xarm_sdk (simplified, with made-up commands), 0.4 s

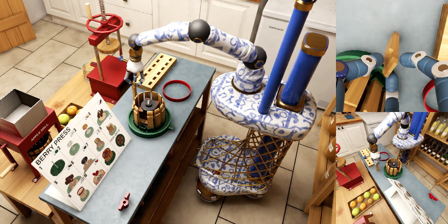R 610 213 137, 6 7 -100, -53 -84 -10, 24, tips 0 -21 146, 17 10 147, -17 10 147. Base. Camera -34 1184 1164, 28 -61 -74, -90 -43 1
arm.set_servo_cartesian([610.5, 212.8, 136.8, -174.5, -0.9, -32.2])
arm.set_gripper_position(146)
arm.move_thumb(0.0, -20.8, 146.4)
arm.move_index(17.3, 10.1, 146.9)
arm.move_middle(-17.2, 9.9, 146.8)
base.move(0.0, 0.0, 0.0)

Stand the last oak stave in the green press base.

arm.set_servo_cartesian([610.5, 213.0, 129.1, -174.4, -1.0, -32.0])
arm.set_gripper_position(60)
arm.move_thumb(0.0, -14.6, 146.4)
arm.move_index(9.9, 5.7, 146.1)
arm.move_middle(-9.7, 5.5, 146.0)
base.move(0.0, -0.1, 0.0)
